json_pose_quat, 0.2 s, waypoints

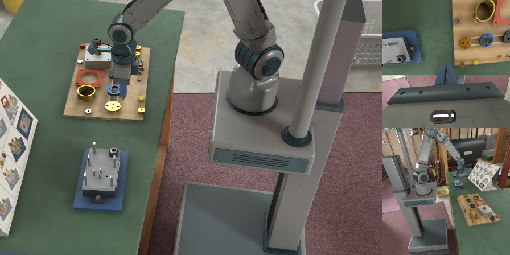R 443 76 148, 0 1 -100, 9 -100 -1, 4. Base. Camera 194 1416 1286, 2 -73 -68, -99 -10 8
{"arm": {"position": [0.443, 0.076, 0.148], "rotation": [0.003, -0.999, -0.043, 0.000], "gripper": 0.004}, "base": [0.000, 0.000, 0.000]}

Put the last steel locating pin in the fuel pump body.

{"arm": {"position": [0.443, 0.133, 0.158], "rotation": [0.003, -0.999, -0.039, 0.004], "gripper": 0.000}}
